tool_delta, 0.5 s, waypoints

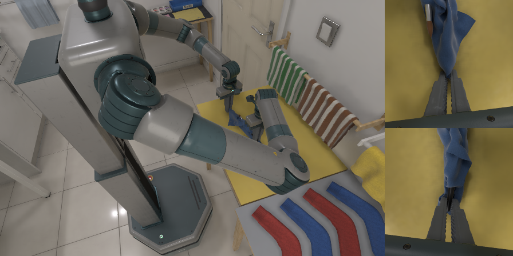R 228 843 606, 0 100 0, 93 0 36, 9. L 119 867 833, 0 100 0, -90 0 -44, 8. Base. Camera 1641, -7 77 63, 100 9 0

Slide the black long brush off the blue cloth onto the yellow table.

R485500499500500500498 L500500500500500500501 B500500500
